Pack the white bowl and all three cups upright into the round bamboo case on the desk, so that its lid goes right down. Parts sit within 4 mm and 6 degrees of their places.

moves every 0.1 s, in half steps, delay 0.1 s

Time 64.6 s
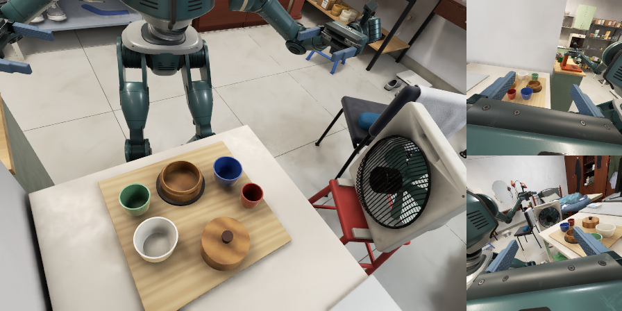C550 R418593386600507504504504400110e356622450 L571578415417508445446510584110e590616500

hold
B500502505
B500507519
B500514537
B499520553
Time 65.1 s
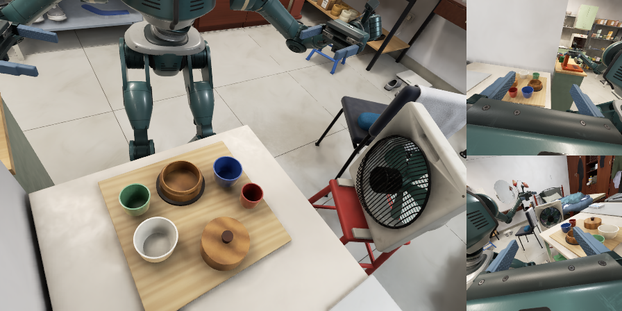C550 R426593384599507509509504400110e361622445 L577578421420508441442510581110e592616507

B498523562
B498524564
B499523560
B500519549
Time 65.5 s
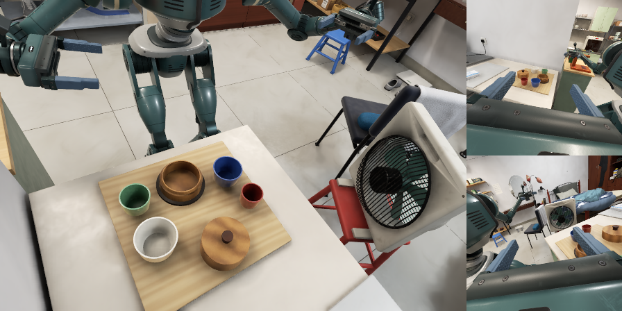C550 R455593382596507528527504404110e380622430 L597578446432508427428510569110e595616533

B500512534
B500505515
hold
hold
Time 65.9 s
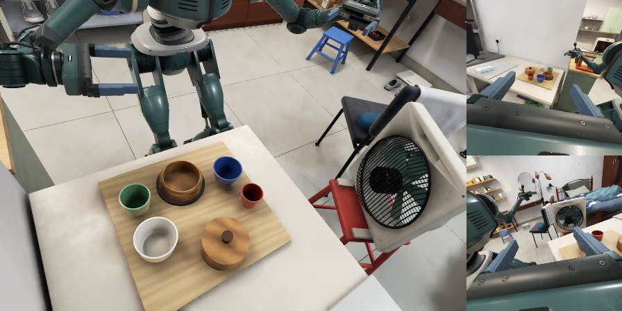C550 R465593382594507534533504406110e387622425 L603578455437508423424510564110e596616542

hold
hold
hold
R508508479500510504500
R517516457501518512500
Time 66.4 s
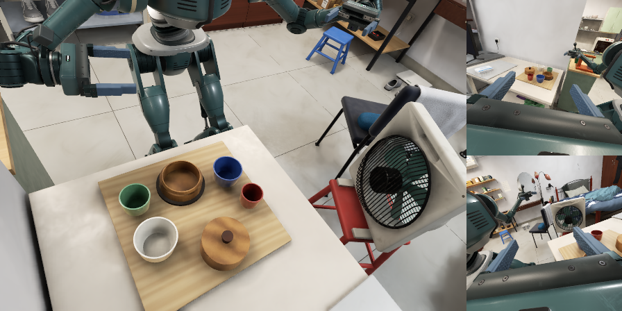C550 R465593382594507533532504405110e386622425 L602578455436508423424510564110e596616542

R524522438502526514500
R527526428503532517500
R527528424502534519500
R527528424502534519500
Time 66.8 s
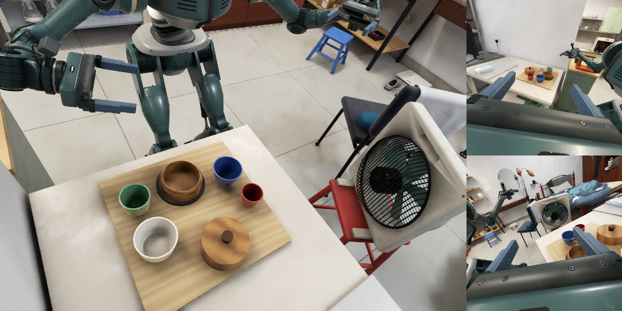C550 R470599368597518514512508401110e385617421 L602578455436508423424510564110e596616542

R526530421502534519500
R525530423502534519500
R525528423499534520500
R524528425502534519500
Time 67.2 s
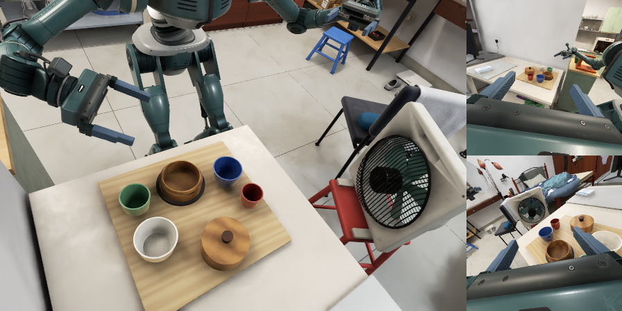C550 R476605352594532491487509401110e384610414 L602578455436508423424510564110e596616542

R520524432501530516500
R517520444500526513500
R510512467500516509500
hold
